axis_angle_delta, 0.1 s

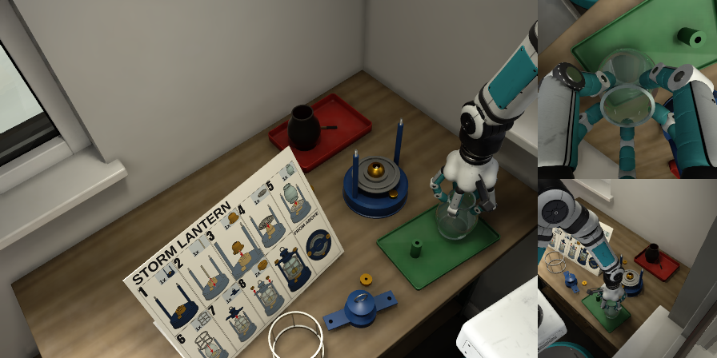R 417 -59 129, 0 0 -100, 99 13 0, 51, tips 0 -33 146, 32 -10 146, 20 27 146, -20 27 146, -32 -10 146. Base. Camera 8 520 1065, 58 -22 -78, -49 -86 -12

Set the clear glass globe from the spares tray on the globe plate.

position: 1.6 0.7 3.2; rotation: 0.54 0.82 0.17 0.1; gripper: 3.7; thumb: 0.0 1.1 -0.5; index: -1.7 0.5 -0.7; middle: -1.0 -1.4 -0.7; ring: 1.1 -1.4 -0.7; little: 1.5 0.6 -0.6
base: 0.0 0.0 0.0
